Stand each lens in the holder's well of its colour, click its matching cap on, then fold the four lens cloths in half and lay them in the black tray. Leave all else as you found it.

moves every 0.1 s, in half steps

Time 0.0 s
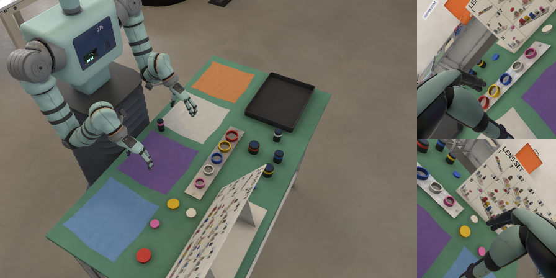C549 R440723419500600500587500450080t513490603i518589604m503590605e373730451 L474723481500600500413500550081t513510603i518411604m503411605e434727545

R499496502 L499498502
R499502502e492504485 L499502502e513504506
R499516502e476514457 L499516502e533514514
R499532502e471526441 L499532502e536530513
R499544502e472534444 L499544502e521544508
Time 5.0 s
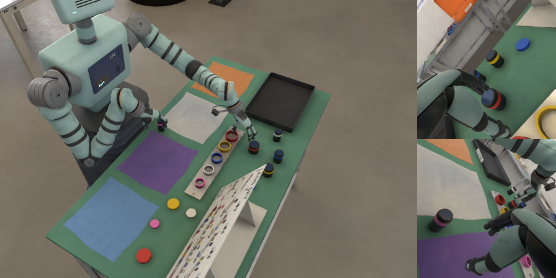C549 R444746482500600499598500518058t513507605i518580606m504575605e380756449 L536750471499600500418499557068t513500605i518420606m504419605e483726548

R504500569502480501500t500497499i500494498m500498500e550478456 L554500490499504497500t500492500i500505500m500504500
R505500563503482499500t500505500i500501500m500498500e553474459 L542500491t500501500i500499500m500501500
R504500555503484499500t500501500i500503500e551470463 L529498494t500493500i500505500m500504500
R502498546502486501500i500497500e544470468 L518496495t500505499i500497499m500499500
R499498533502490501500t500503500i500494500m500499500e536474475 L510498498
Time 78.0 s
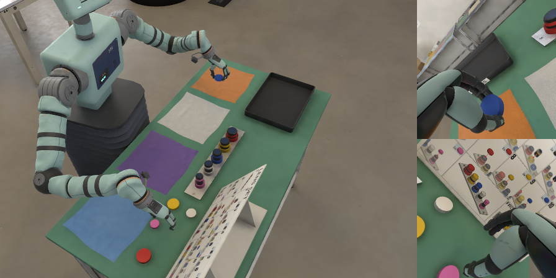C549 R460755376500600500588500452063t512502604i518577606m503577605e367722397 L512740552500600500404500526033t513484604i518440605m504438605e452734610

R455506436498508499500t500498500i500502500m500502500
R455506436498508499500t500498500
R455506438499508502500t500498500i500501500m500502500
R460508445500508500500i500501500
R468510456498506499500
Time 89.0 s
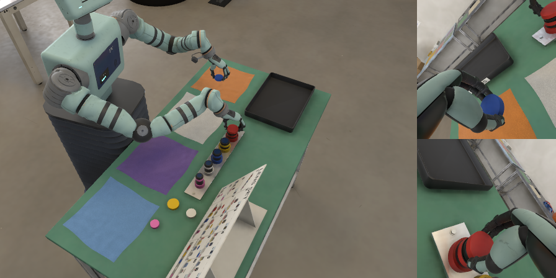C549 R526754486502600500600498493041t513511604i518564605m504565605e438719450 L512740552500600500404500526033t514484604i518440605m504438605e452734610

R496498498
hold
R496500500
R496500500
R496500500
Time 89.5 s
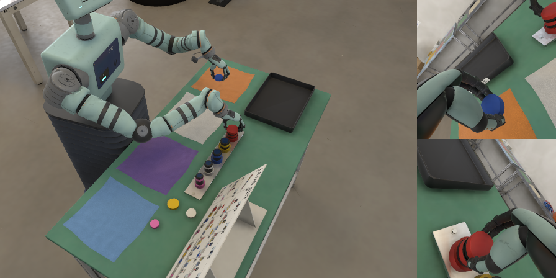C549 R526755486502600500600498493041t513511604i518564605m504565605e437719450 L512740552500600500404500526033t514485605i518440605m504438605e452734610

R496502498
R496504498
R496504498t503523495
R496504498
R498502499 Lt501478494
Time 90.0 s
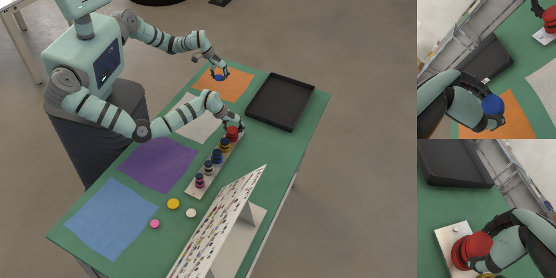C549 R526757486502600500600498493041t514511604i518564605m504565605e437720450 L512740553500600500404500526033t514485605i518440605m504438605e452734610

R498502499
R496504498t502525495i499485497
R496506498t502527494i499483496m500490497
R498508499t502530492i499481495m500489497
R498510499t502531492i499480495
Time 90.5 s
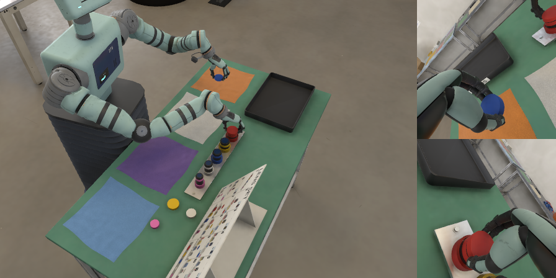C549 R526757486502600500600498493040t514511604i518563605m503564605e437720450 L512740553500600500403500526033t514484604i518440605m504438605e452734610

R496510498
R496510498
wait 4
R497512496
R497514496
R497516496
Lt500478495
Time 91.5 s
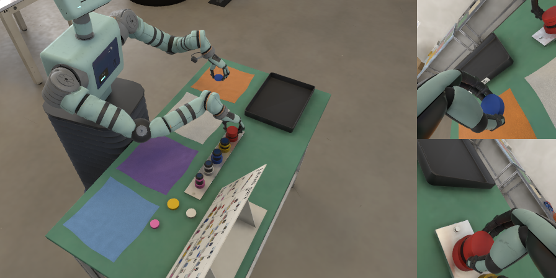C549 R526758486502600500600498493040t514511604i518563605m503564605e437720450 L511740553500600500404500526033t514484604i518440605m504438605e452734610

R497516496
hold
hold
R497514496
R497510496
R497508496
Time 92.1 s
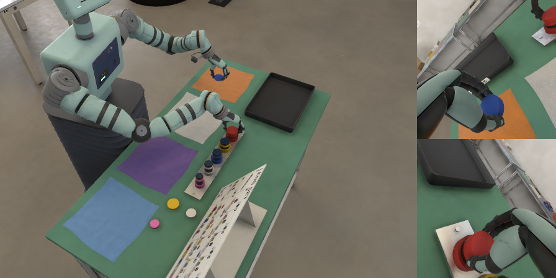C549 R526758486502600500600498493040t514511604i518563605m503564605e437720450 L512740553500600500404500526033t512485605i518440605m504438605e452734610

R497504496
R497500496
R497498496
R496494498
R496494498
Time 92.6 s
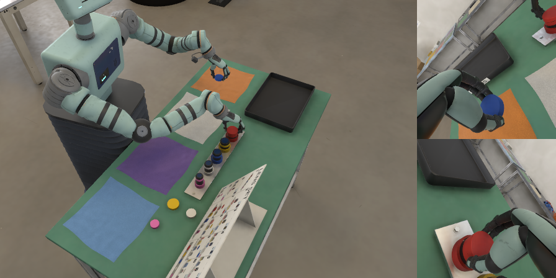C549 R526757486502600500600498493040t514511604i518563605m503564605e437720450 L512740553500600500404500526033t512485605i518440605m504438605e452734610

R496492498t501529493i500483496m501490498
Rt500523495i500487497m501492498
Lt503478494
hold
hold
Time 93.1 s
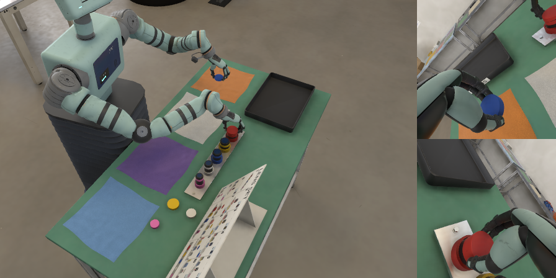C549 R526757486502600500600498493040t513511604i519563605m504565605e437720450 L512740552500600500404500526033t513485605i518440605m504438605e452734610

hold
R498500499
hold
R496500498t501517497i499490498m500493498
Rt500506500i500496500m500498500
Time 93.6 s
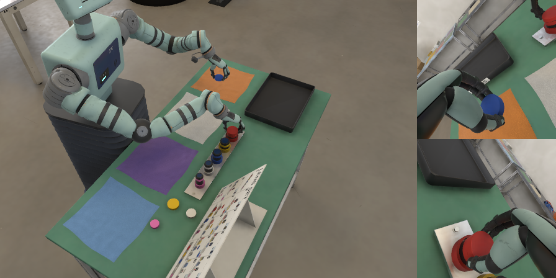C549 R526757486502600500600498493040t513511604i519563605m504565605e437720450 L512740553500600500404500526033t513484604i518440605m504438605e452734610

Rt500499500i500501500m500501500
Rt500499500i500501500
Rt500499500i500502500m500502500
Rt500498500i500502500m500503500
Rt500495500i500506500m500506500
Rt500491500i499511500m500511500
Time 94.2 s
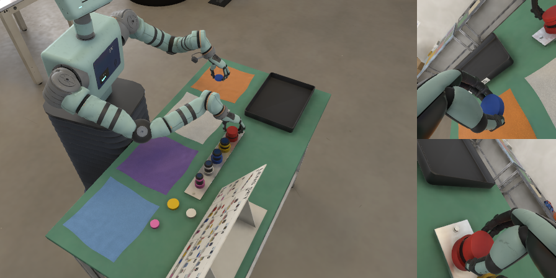C549 R526758485502600500600498493048t513507604i519567605m503569605e437720450 L512740552500600500404500526033t513484604i518440605m504438605e452734610

Ri499512500m500510500
Ri499508500
Rt499498500
hold
Rt500501500
Rt500501500
hold
R497492501
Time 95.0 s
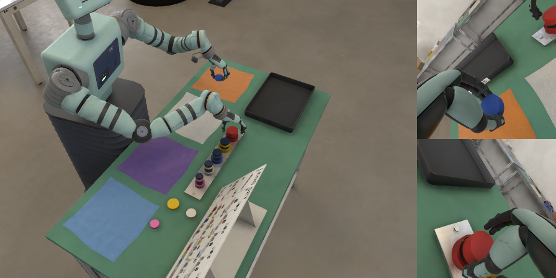C549 R526758485502600500600498493066t513500605i518578605m503578605e437720450 L512740552500600500404500526033t513484604i518440605m504438605e452734610

R497488501
R496478498
R497470496
R497464496
R494462495e506484492
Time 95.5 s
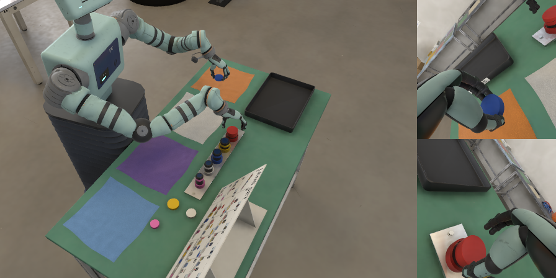C549 R526751485502600500600498493066t513500605i518578605m503578605e438718449 L512740552500600500404500526033t513484604i518440605m504438605e452734610

R485466486500502500500
R476474471500504500500
R466486457502506501500
R458492444501506503500
R453496437499506502500
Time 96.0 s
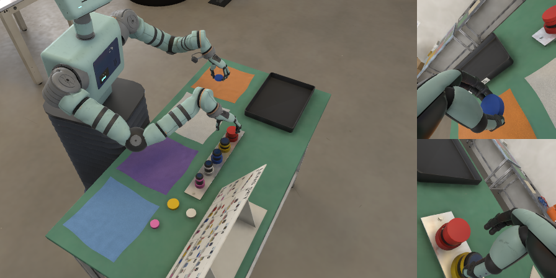C549 R518746475501600500599499488066t513500605i518578605m503578605e433721441 L512740552500600500404500526033t514484604i518440605m504438605e452734610

R449498435500508500500
R449500435499508502500
R450500433499508502500
R450500433499508502500e457512450
R450500433499508502500
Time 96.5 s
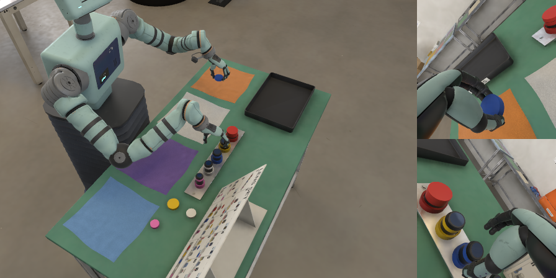C549 R505747457502600500598499481066t513500605i518578605m503578605e422727427 L512740552500600500404500526033t514484604i518440605m504438605e452734610

R450500433501508503500
R450500433501508503500
R449500435499508502500
R451498436500508500500t500501500
R451498436500508500500
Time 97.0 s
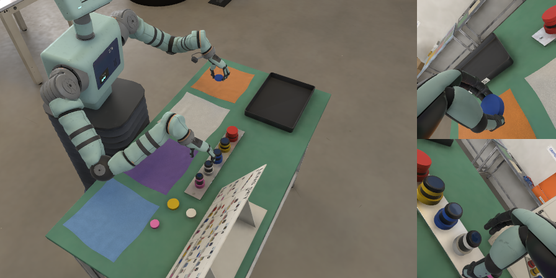C549 R492747438501600500597499474065t513500605i518578605m503578605e408729415 L512740552500600500404500526033t514484604i518440605m504438605e452734610

R451500436499508502500
R451500436499508502500
R451498436499508502500
R451498436499508502500
R451500436500508500500
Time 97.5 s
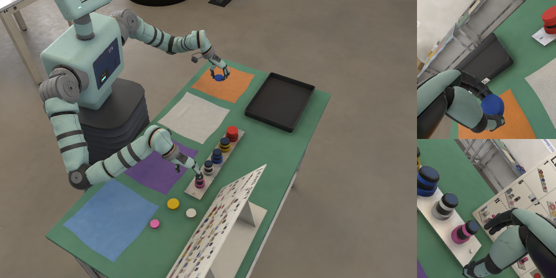C549 R480748420501600500594499467065t513501605i518578605m503578605e392728405 L512740552500600500404500526033t514484604i518440605m504438605e452734610

R454504440500508500500i500499500m500499500
R456508443499506502500
R464516451499504502500
R468524460500504500500
R474532467
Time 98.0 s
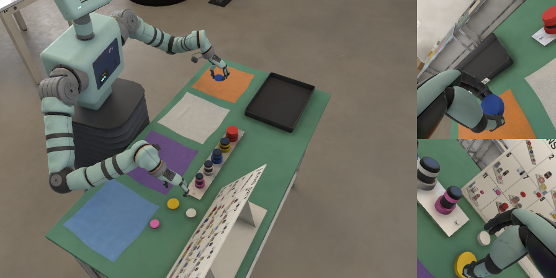C549 R470753406500600500593500462064t513501605i518578605m503578605e378726401 L512740552500600500404500526033t514484604i518440605m504438605e452734610

R479536474
R484534483
R487532489
R494526495
R496518498
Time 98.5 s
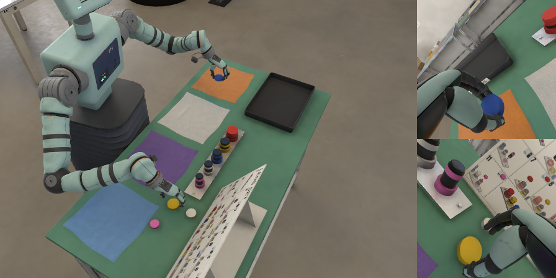C549 R467762402500600500593500462064t513501605i518578605m503578605e372729402 L512740552500600500404500526033t514484604i518440605m504438605e452734610

R497512501
R499506502
hold
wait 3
R499496502
R501496503
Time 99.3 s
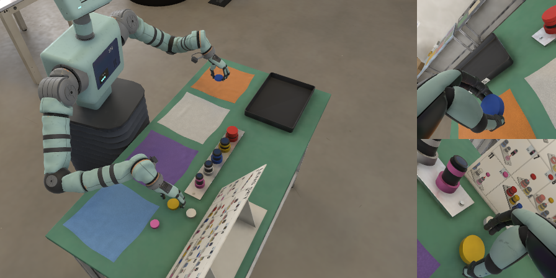C549 R467764402500600500593500462064t513501605i518578605m503578605e372730403 L512740552500600500404500526033t514484604i518440605m504438605e452734610

hold
hold
hold
R497500501
R497502501
R497506501t500505500i500497500m500498500
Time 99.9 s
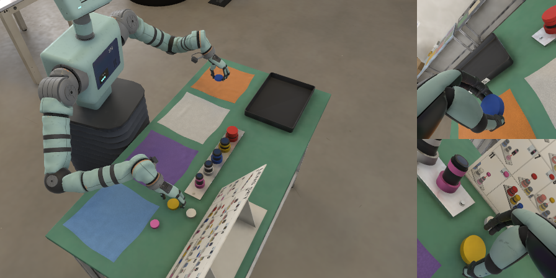C549 R467764402500600500593500462064t513501605i518577605m503578605e372730403 L512740552500600500404500526033t514484604i518440605m504438605e452734610

R497512501t500502500i500498500
R497514501t500505500i500496500m500498500
R497514501t500513500i500491500m500495500
R499512502t500502500i500498500m500499500
R498506504t500498500i500501500m500499500
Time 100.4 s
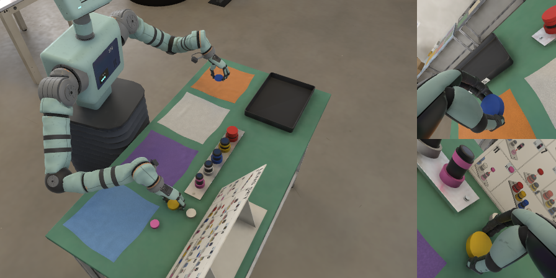C549 R467769402500600500593500462050t513510605i518571605m504574605e371732404 L512740552500600500404500526033t514484604i518440605m504438605e452734610

hold
R497498501
Rt500502500i500497500m500497500
Rt500504500i500495500m500495500
hold
Rt500504500i500495500m500495500
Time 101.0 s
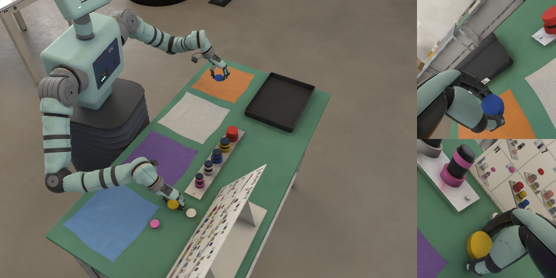C549 R467769403500600500593500462050t513508605i518570605m503572605e371732404 L512740552500600500404500526033t514484604i518440605m504438605e452734610

Rt500504500i500495500m500495500
Rt500504500i500495500m500495500
Rt500504500i500495500m500495500
Rt500504500i500495500m500495500
Rt500499500i500499500m500495500
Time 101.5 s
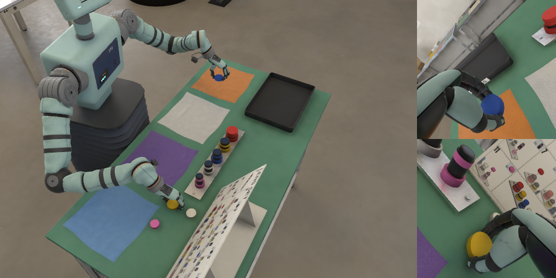C549 R467769403500600500593500462041t513511605i518565606m504566605e371732404 L512740552500600500404500526033t514484604i518440605m504438605e452734610

Rm500495500
Rt500505499i500496499m500499499
Rt501518497i500489498m500496499
Rt502529493i499482496m500493498
Rt502531492i499481495m500491498
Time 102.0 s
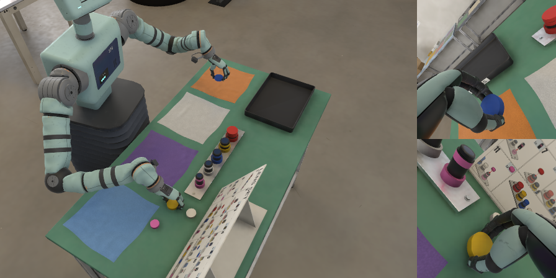C549 R467769403500600500593500462037t513513604i518562605m503564605e371732404 L512740552500600500404500526033t514484604i518440605m504438605e452734610

Rt502530491i499479494m500489497
Rm501488497
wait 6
R499500502
hold
hold
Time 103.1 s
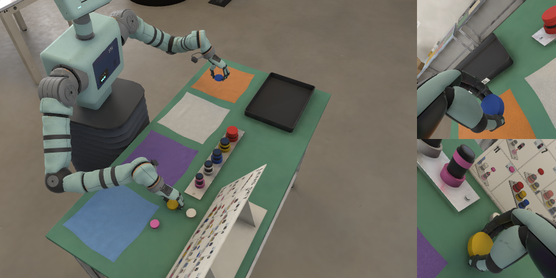C549 R467769403501600500593499462036t513514604i518562605m504563605e371732404 L512740552500600500404500526033t514484604i518440605m504438605e452734610

R497496501
R497492501 Lt501478495i499513497
R499484502
R499474502
R500466504
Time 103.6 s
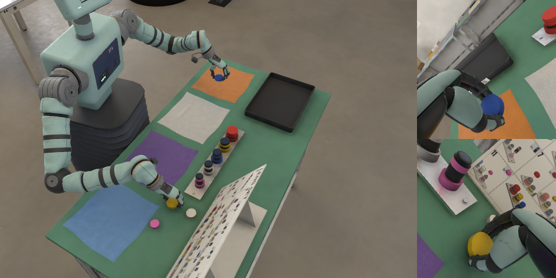C549 R467765403500600500593500462036t513514604i518562605m504563605e372731403 L512740552500600500404500526033t513484605i518440605m504438605e452734610

R504460506
R509456513
R515452520
R520448528
R524448534t503530492
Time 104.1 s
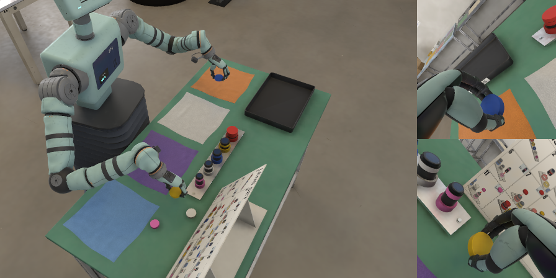C549 R471753408500600500593500462036t513514604i518562605m504563605e377727401 L512740552500600500403500526033t513484605i518440605m504438605e452734610

R527452540
R532460544500498500500
R536474549500494500500
R542486556500494500500
R544492559500494500500
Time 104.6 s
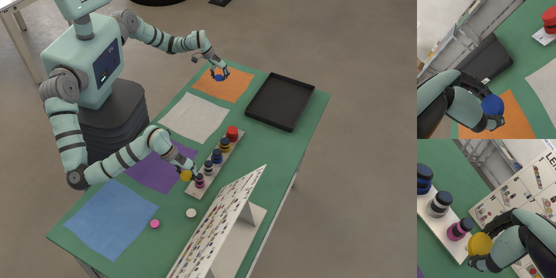C549 R481746422500600500594500465036t513513604i518562605m504563605e392726404 L512740552500600500403500526033t513484605i518440605m504438605e452734610

R547496563500492500500
R546498565501492498500e559512538
R546498565501492498500
R547498563501492498500
R547498563501492498500
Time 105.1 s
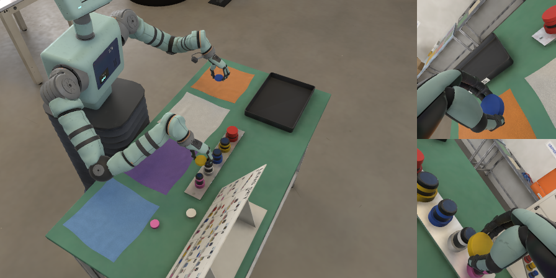C549 R495746439500600500596500472036t513513604i518562605m504563605e407728413 L512740552500600500403500526033t513484605i518440605m504438605e452734610

R547498563498492499500
R545498562498492499500
R545498562501492498500
R545498562501492498500t504531491m500489497
R547498563501492498500
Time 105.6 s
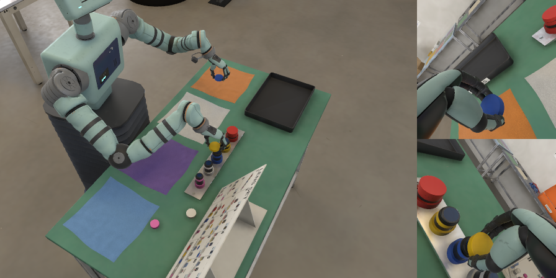C549 R508747457500600500598500480036t513513604i518562605m503563605e421726425 L512740552500600500403500526033t513484605i518440605m504438605e452734610

R545498562501492498500
R542498556499492497500
R535502548499494497500
R524506534501496498500
R513510520
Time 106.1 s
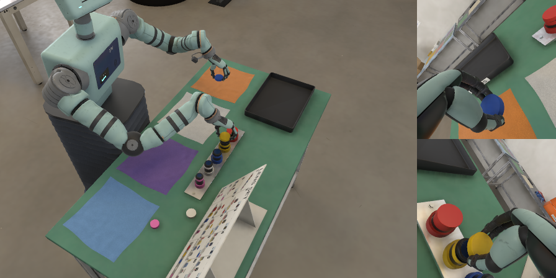C549 R517749470500600499599500485036t514513605i518562605m503562605e431722436 L512740553500600500403500526033t513484605i518440605m504438605e452734610

R505512509501498498500
R499514502
R496516498
R496514498
R498508499
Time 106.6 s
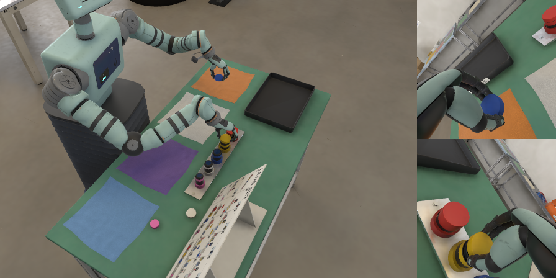C549 R518753471501600499599499486036t514513605i518562605m503562605e431724438 L512740552500600500404500526033t513484605i518440605m504438605e452734610

R498502499
hold
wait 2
Rt501531491
R496496498
hold
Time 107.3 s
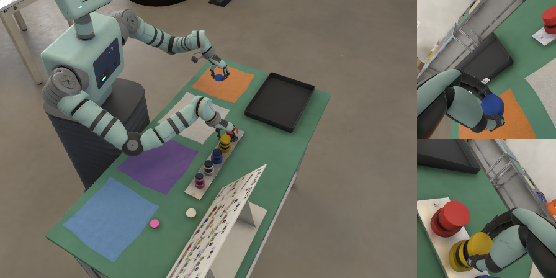C549 R518754471501600499599499486036t513513604i518561605m503563605e430724438 L512740552500600500404500526033t513484605i518440605m504438605e452734610

hold
R496498498
hold
R496498498
R495500497
R495502497501500498500
R496502498
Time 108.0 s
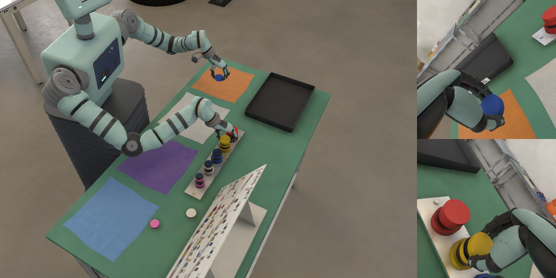C549 R518754470501600500599499486036t513513604i518561605m503563605e430725437 L512740552500600500404500526033t513484605i518440605m504438605e452734610

R496504498
R497504501
R497506501
R498508499
R498510499
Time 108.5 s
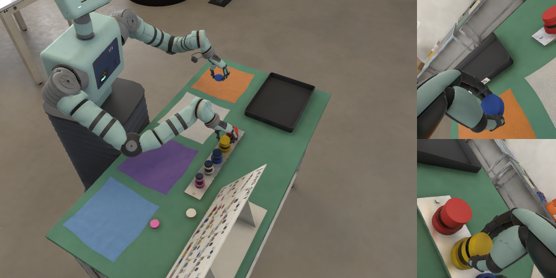C549 R517755470501600500599499486036t512513604i518561605m503563605e430725437 L512740553500600500404500526033t513484605i518440605m504438605e452734610

R499510497
R499512497
R497514496
R497516496t504530491i499481495m501489496
R499516497
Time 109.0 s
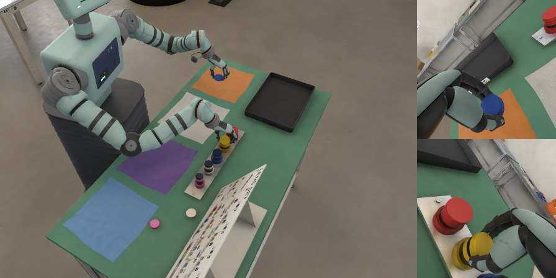C549 R517756470502600500599498486036t512513604i518561605m503562605e429725437 L511740553500600500404500526033t513484605i518440605m504438605e452734610

R497516496
R497516496
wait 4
R497512496
R497510496
R497508496
R497506496
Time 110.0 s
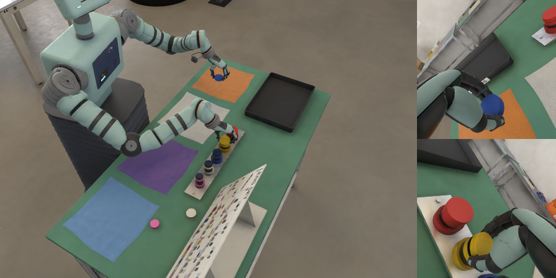C549 R518756470502600500599498486036t513513604i518561605m504562604e429725438 L512740553500600500404500526033t513484605i518440605m504438605e452734610

R497504496
R497500496
R497500496
R497498496
hold
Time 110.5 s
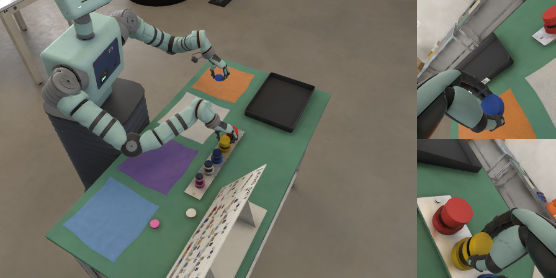C549 R518756470502600500599498486036t514513604i518561605m504562604e429725437 L512740553500600500404500526033t513484605i518440605m504438605e452734610

hold
hold
R496498498
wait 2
R497498501
R497498501497500501500
R497498501493500501500
R497498501492500498500
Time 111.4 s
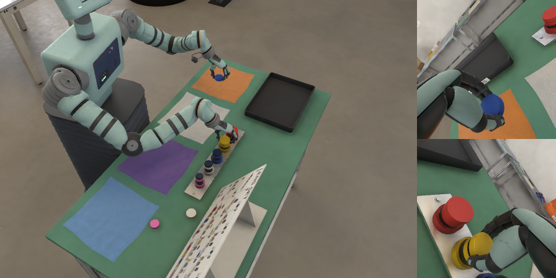C549 R518756470501600496599498486036t514513604i518561605m504562604e430725438 L512740552500600500404500526033t513484605i518440605m504438605e452734610

R497498501492500498500
R497498501493500501500
R497498501493500501500
R497500501494500499500
R497500501492500498500
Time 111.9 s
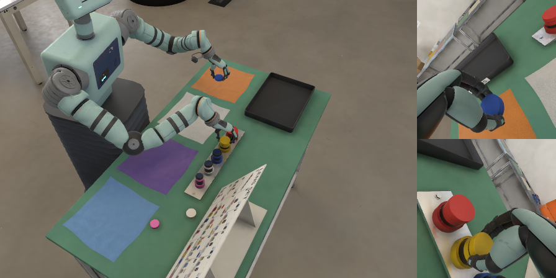C549 R518757471502599489599497486036t514513604i518561605m504562604e430725439 L512740552500600500404500526033t513484605i518440605m504438605e452734610

R497498501491500500500
R497498501493500501500
R497500501
R496502498
hold
R496502498
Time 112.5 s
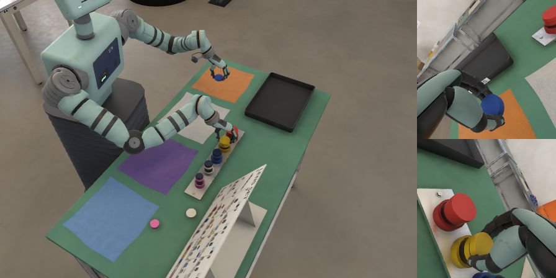C549 R517757471502599485599496486036t513513604i518561605m504562605e431725440 L512740553500600500404500526033t513484605i518440605m504438605e452734610

hold
Rt501530491
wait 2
R497504496
R497506496
R497508496
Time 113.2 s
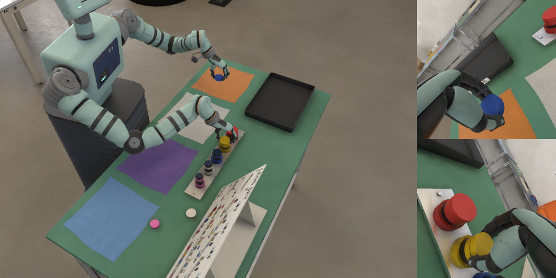C549 R517757471502599485599496486036t513513604i518561605m504562605e431725440 L512740553500600500404500526033t513484605i518440605m504438605e452734610

R497510496
R497510496
R497510496500500500500
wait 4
R497506496
R497504496
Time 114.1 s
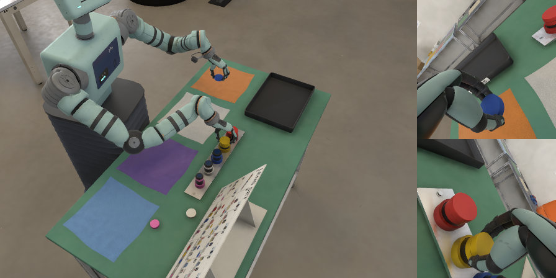C549 R517757471502599485599496486036t512513604i517561605m504563605e431725441 L512740553500600500404500526033t513484605i518440605m504438605e452734610

R497500496t504530491
R497498496
R497496496
R496494498
R498494499
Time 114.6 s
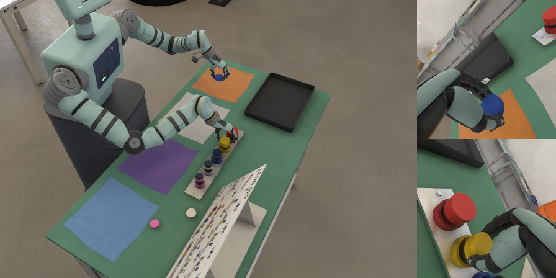C549 R517757471502599485599496486036t514513604i517561605m504563605e431725440 L512740552500600500404500526033t513484605i518440605m504438605e452734610

R498494499
hold
hold
hold
R496498498
R496500498
